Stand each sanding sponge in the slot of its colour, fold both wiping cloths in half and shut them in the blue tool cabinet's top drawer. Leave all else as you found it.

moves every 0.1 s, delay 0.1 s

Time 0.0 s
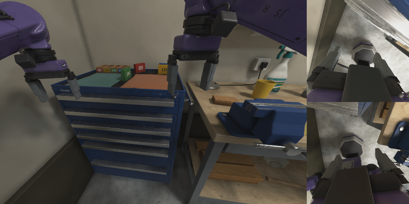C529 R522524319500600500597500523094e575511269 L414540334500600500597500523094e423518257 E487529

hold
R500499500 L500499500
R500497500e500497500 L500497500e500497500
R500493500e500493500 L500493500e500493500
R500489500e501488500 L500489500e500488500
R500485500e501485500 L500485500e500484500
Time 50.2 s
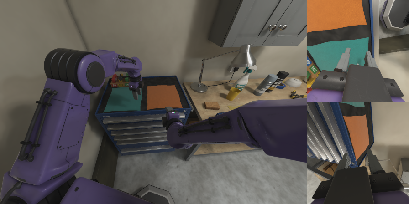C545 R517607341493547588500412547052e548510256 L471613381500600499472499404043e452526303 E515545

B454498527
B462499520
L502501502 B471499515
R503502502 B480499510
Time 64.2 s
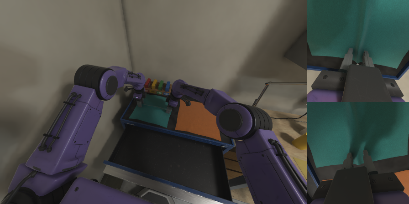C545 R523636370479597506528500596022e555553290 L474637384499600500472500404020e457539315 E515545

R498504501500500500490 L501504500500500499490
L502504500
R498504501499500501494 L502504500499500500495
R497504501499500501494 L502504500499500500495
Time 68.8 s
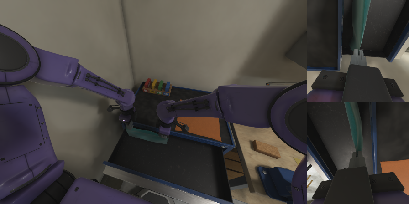C545 R511634314499600496526504596003e549521270 L462634327496599484474483405003e433515296 E515545

R489540455493500502500e497517515 L489540455487500504500
R489540456493500502500e500521518 L489540456487500504500
R488540455492500502500e506526522 L488540455487500503500
R489536458493500502500e503526520 L489536459488500503500
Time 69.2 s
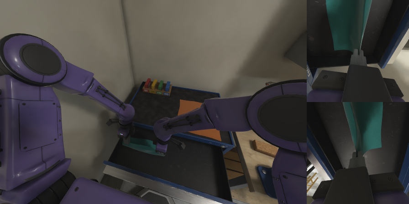C545 R507649298497599487526513596003e548528277 L457649311491594468475467409003e436523306 E515545

R490530464494500502500e503525518 L490530464489500503500
R493521475496500502500e503519512 L493521475492500502500
R497511486e502511507 L496511486
R499504495e501504502
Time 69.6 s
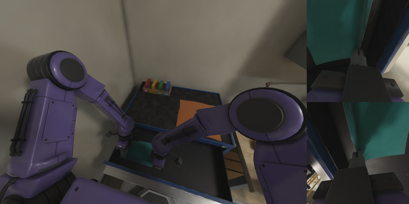C545 R503659286495598480526520594003e549535282 L454660299488589457476455414003e438531312 E515545

Re501500501
hold
hold
hold
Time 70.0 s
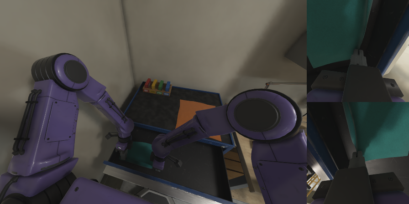C545 R503660285494598480525521594003e549536282 L454660299488589456477455414003e438531312 E515545

R500500500500500500520 L501500500500500500520
R500500500
L500500500
hold
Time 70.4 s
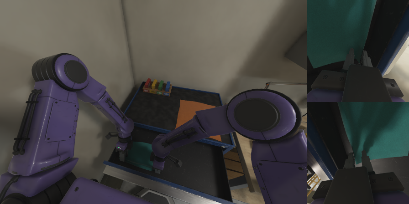C545 R503660285494598480525521594023e549536282 L454660299488589456476455414023e438531312 E515545

R501493501 L501493503
R502480503 L503481507
R507468508 L509469512
R516463513 L517463515
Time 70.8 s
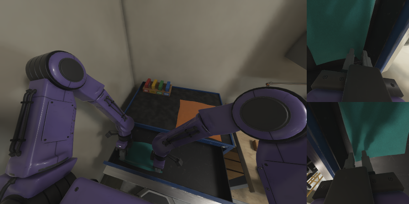C545 R504654286494598480526521594023e553532280 L455655301488589456477455414023e437527309 E515545

R527461519 L527461519
R537460523 L535459522
R542460526 L540458524
R544460527 L542457524
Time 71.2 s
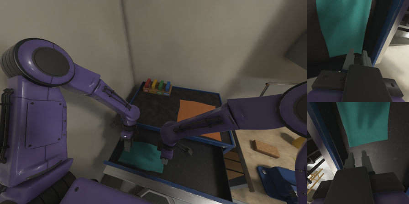C545 R516640294494598481525520595023e567525274 L466640308488589457477455414023e437520303 E515545

R544462528 L543460525501500499500
R546466529501500499500 L545464527502500498500
R549473532502500499503 L548472531503500497504
R552481534502500498500e529503488 L552480534505499495500
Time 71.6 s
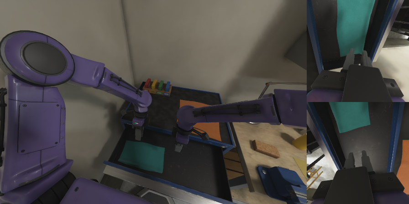C545 R534626306494598482526519595026e581522267 L484626320490591459476458413027e443518301 E515545

R555489537503500498503 L554489536507499494503
R556495538504501498500 L555495537508499492500
R555498538505501498503 L556499538509499492503
R555499538505501498500 L555500538509499491500
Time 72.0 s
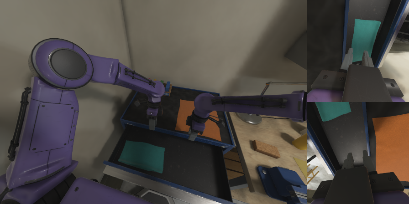C545 R552624318495599486527515595032e590524264 L501623331498594467474467409032e451523304 E515545

R555500537505500498500 L555500538510499491503
R555500538505500498500 L556500538510499491500
R556500538505500498505 L556500539510499491500
R555500538505501498500 L556500539510499491500
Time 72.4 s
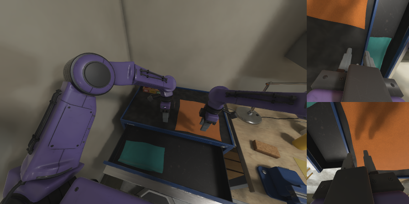C545 R572623331497600492527509596037e595530265 L521623345508597478472480406035e461531308 E515545

R555500537505501498503e512521508 L555500539510499491505
R554499537505500498500e510523509 L555499538510499492500
R549499534505500498500e508522510 L550499534509499492500
R540500528504500498500 L542500528508499493500
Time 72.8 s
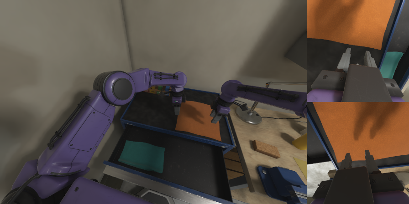C545 R593623346499600498528503596040e599538268 L542623360518598489472495404040e472544310 E515545

R527500519 L529500519506499495500
R513500510502500499500 L515500510
hold
L500500501
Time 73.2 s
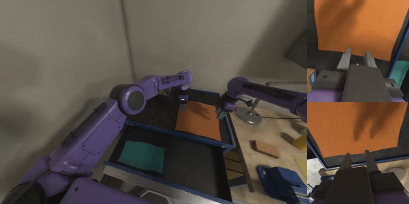C545 R598623349500600499528501596040e600541270 L548623363521598493472499404040e477552310 E515545

hold
hold
hold
R500513500 L500513500
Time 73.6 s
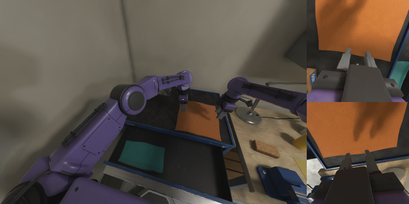C545 R598623349500600500528500596040e600541270 L548623363521597494472500404040e477551310 E515545

R500526499 L500525499
R500533499 L500532498
R500529500 L500528500
R500523500 L500522500
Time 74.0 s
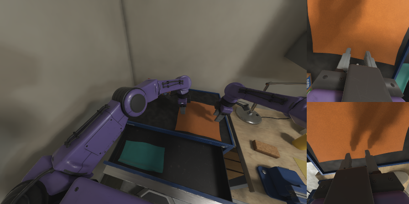C545 R598633349500600500528500596040e600545272 L548632363521597493472500404040e478556311 E515545

R500517499 L500517500
R500509499 L500510499
hold
R500505500
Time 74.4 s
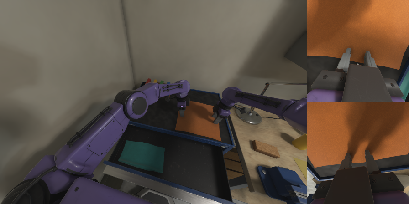C545 R599637350500600500528500596040e600547274 L548636364522597494472500404040e479558312 E515545

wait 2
R500504501
R499504501500500501490 L501504500499500500490
L502504500
R498504501500500501490 L502504500499500500490
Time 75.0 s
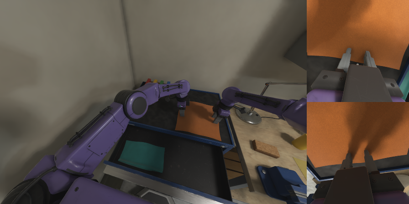C545 R598637350500600500527500596026e600547274 L548636364522597494472500404029e479558312 E515545

R498504501499500500490 L502504500500500500490
R498504501499500500490 L502504499500500500490
R499504501499500500490 L502504499500501500490
R499504501500501501492 L503504499499501500491
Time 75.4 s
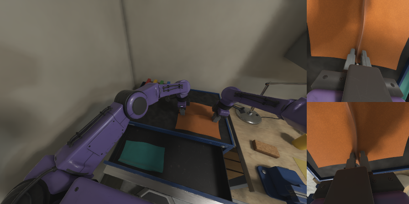C545 R598637350501600500527500596010e599547274 L549636363522597494472501404011e479558311 E515545

R498504501500501501495 L503504500499500500495
L503504500499500500495
hold
hold
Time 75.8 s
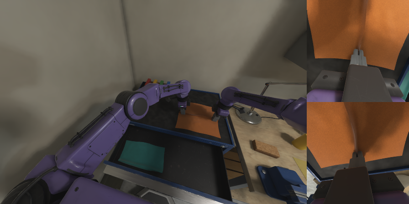C545 R597637350501600500528500596003e599547274 L549636363522597494472500404003e480559311 E515545

R499503501 L501503500
R500502501 L501501500
R500499501 L501499500
R501495500 L500495500
R502489500 L499489501
R502486499 L498485500
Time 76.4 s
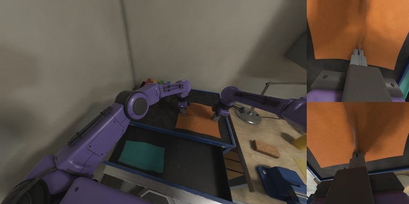C545 R597635349500600500528500596003e599545273 L549635363522597493472500404003e479557310 E515545

R500488499
L499494499
hold
hold
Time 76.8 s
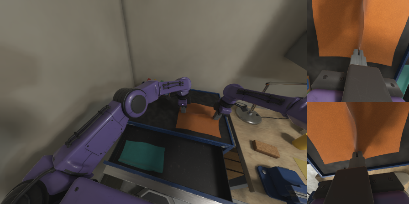C545 R597632349500600500528500596003e599544272 L549632363522597494472500404003e478556311 E515545

hold
hold
hold
R497482497500499500500 L497483497501500503500
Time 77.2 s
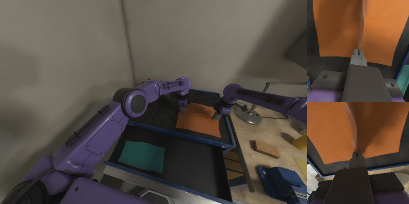C545 R597632349500600500528500596003e599544272 L549632363522597493472500404003e478556311 E515545

R495463495 L494464495502499506500
R492446493e501475483 L491447493503499509500
R491441490500499500500 L489441490503499510500
R490439489 L489440488503499511500e500473487
